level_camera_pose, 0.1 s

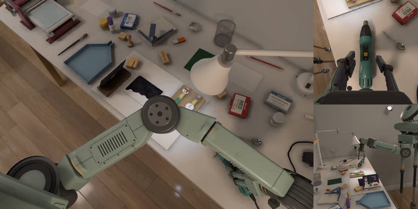R 242 794 175, -23 87 44, 89 0 45, 58. Base. Camera 1635, -4 88 47, 100 4 0
R560698294477587544589500545058 B500500500

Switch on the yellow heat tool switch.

R559698294480590538589500545058
